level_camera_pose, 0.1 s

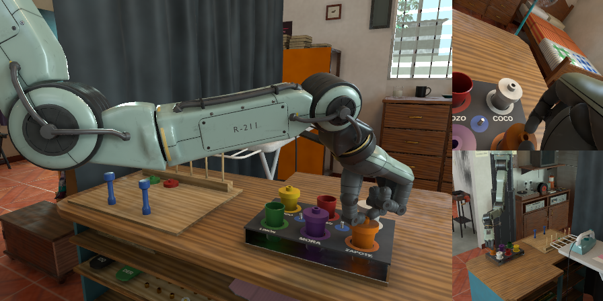R 252 259 514, 4 100 5, 91 -5 41, 5, tips 22 37 129, 24 69 131, 8 54 76, -14 51 68. Base. Camera 349, 0 23 97, 100 1 0
R563565379504600505591495541005t500500500i500500500m500500500r500500500 B500500500

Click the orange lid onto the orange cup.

R563561379504600505591494541016t501492501i499511499m500499506r500498505
